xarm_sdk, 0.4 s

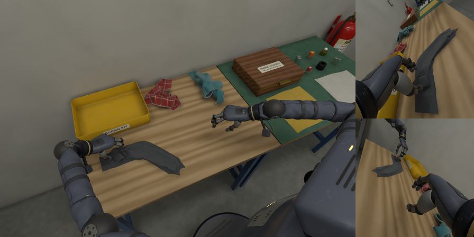R 461 -157 143, 26 27 -93, 65 66 37, 50, tips 15 15 125, 24 79 126, 6 80 125, -10 40 66, -21 39 60. L 652 276 73, 2 -17 -98, -12 98 -18, 48, tips 15 -16 124, 23 -78 125, 6 -79 125, -10 -40 67, -21 -39 59. Base. Camera 159 264 875, 49 -32 -81, -56 -83 -1
right.set_servo_cartesian([460.9, -157.2, 142.9, 158.0, 0.1, 135.3])
right.set_gripper_position(440)
right.move_thumb(14.8, 14.6, 124.6)
right.move_index(23.7, 79.1, 125.6)
right.move_middle(6.3, 79.5, 125.3)
right.move_ring(-9.7, 40.2, 66.4)
right.move_little(-20.9, 39.1, 59.6)
left.set_servo_cartesian([652.4, 276.3, 73.5, -169.9, 0.1, -172.8])
left.set_gripper_position(423)
left.move_thumb(14.9, -15.5, 124.4)
left.move_index(23.3, -77.9, 125.0)
left.move_middle(6.5, -78.7, 125.1)
left.move_ring(-9.9, -40.3, 66.6)
left.move_little(-21.1, -39.4, 59.2)
base.move(0.0, 0.0, 0.0)

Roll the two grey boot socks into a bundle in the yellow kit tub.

right.set_servo_cartesian([461.0, -157.3, 142.8, 158.0, 0.0, 135.3])
right.set_gripper_position(441)
right.move_thumb(14.9, 14.5, 124.6)
right.move_index(23.4, 79.2, 125.6)
right.move_middle(6.3, 79.1, 125.3)
right.move_ring(-9.8, 41.0, 65.9)
right.move_little(-21.3, 38.4, 59.5)
left.set_servo_cartesian([652.4, 276.0, 65.2, -170.0, 0.1, -172.6])
left.set_gripper_position(424)
left.move_thumb(15.0, -15.4, 124.4)
left.move_index(23.3, -78.1, 125.0)
left.move_middle(6.5, -78.2, 125.1)
left.move_ring(-9.9, -40.4, 66.7)
left.move_little(-21.6, -39.4, 58.6)
